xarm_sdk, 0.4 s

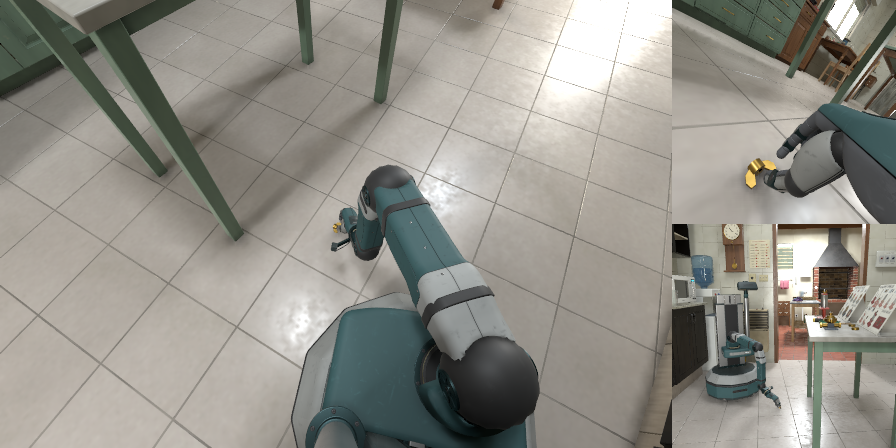R 537 281 31, 22 33 -92, 93 21 30, 10, tips 15 29 125, 15 65 125, 6 43 74. Base. Head 12 62. Camera 3 187 1041, 46 10 -88, 21 -98 0
arm.set_servo_cartesian([537.1, 281.3, 30.8, 161.8, -15.2, 107.6])
arm.set_gripper_position(89)
arm.move_thumb(15.2, 29.1, 124.6)
arm.move_index(15.2, 64.9, 125.3)
arm.move_middle(6.3, 43.4, 74.1)
base.move(0.0, 0.0, 0.0)
head.move(12.1, 61.9)

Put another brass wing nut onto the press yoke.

arm.set_servo_cartesian([539.4, 284.3, 21.1, 161.9, -15.1, 107.7])
arm.move_thumb(15.3, 28.8, 124.8)
arm.move_index(15.7, 65.0, 125.8)
arm.move_middle(6.0, 43.4, 74.6)
